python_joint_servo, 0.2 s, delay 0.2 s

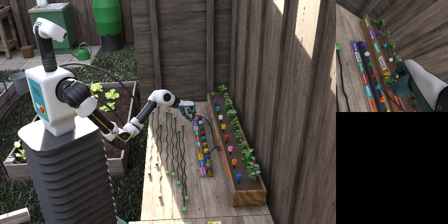R joints 24 7 99 -13 -74 -1, 574 -335 167, 19 -32 -93, 97 -8 22, 0, tips 16 36 124, 16 58 125, 7 45 63, -10 43 56, -22 42 51. Torso joints 420. Base. Camera -564 -1483 1066, 57 68 -47, 74 -67 -6
arm.servo_j([0.421, 0.114, 1.731, -0.220, -1.286, -0.020])
arm.gripper.move(0.000)
arm.move_thumb(0.016, 0.036, 0.124)
arm.move_index(0.016, 0.058, 0.125)
arm.move_middle(0.007, 0.045, 0.063)
arm.move_ring(-0.010, 0.043, 0.056)
arm.move_little(-0.022, 0.042, 0.051)
torso.move(0.420)
base.move(0.000, 0.000, 0.000)

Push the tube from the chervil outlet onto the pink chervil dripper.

arm.servo_j([0.426, 0.104, 1.724, -0.230, -1.283, -0.023])
arm.move_thumb(0.021, 0.063, 0.113)
arm.move_index(0.021, 0.032, 0.113)
arm.move_ring(-0.011, 0.042, 0.056)
arm.move_little(-0.022, 0.041, 0.051)
base.move(-0.018, -0.019, -0.174)
